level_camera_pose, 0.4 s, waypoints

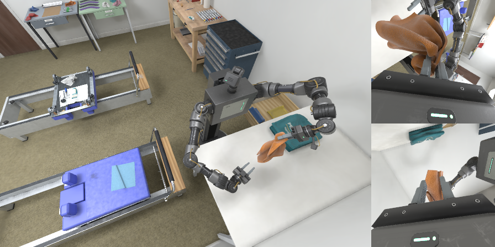R 433 1083 337, 78 0 63, -63 -2 78, 34. L 537 815 416, -70 71 6, -70 -71 6, 11. Base. Camera 2081, -2 84 54, 100 2 0
R608771334578500563437498578034 L634704354430571506430429506011 B500500500

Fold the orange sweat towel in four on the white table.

R611770333574488566433500574037 L635701355430571511430429512007
